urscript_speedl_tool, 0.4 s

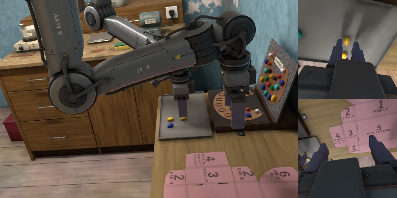R 157 408 630, 0 100 0, -7 0 -100, 94. L 48 568 916, 0 100 0, -9 0 -100, 24. Base. Camera 609, -6 48 88, 99 13 0

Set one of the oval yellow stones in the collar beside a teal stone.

speedl(in_tool([0.000, 0.000, 0.000, 0.00, 0.00, 0.00]), a=5) # right
rq_move(0) # right
speedl(in_tool([-0.002, -0.001, 0.045, 0.00, 0.00, 0.00]), a=5) # left
rq_move(190) # left
set_base([0.000, 0.000, 0.000])
